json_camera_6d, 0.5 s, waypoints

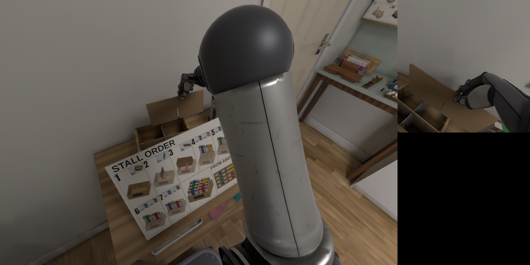R -62 -135 598, -39 67 63, -37 -74 55, 0, tips 13 34 105, 20 45 106, 5 45 106, -8 36 47. Base. Head -29 49. Camera 649, 0 -66 -75
{"arm": {"position": [-0.062, -0.135, 0.598], "rotation": [-0.840, 0.017, -0.542, -0.372, -0.745, 0.554], "gripper": 0.000, "thumb": [0.013, 0.034, 0.105], "index": [0.020, 0.045, 0.106], "middle": [0.005, 0.045, 0.106], "ring": [-0.008, 0.036, 0.047]}, "base": [0.000, 0.000, 0.000], "head": [-0.500, 0.849]}

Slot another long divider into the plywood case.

{"arm": {"position": [-0.138, -0.091, 0.630], "rotation": [-0.845, 0.007, -0.535, -0.360, -0.747, 0.558], "gripper": 0.000, "thumb": [0.014, 0.043, 0.102], "index": [0.019, 0.040, 0.104], "middle": [0.005, 0.040, 0.104], "ring": [-0.008, 0.034, 0.048]}, "base": [0.000, 0.000, -0.001], "head": [-0.499, 0.849]}
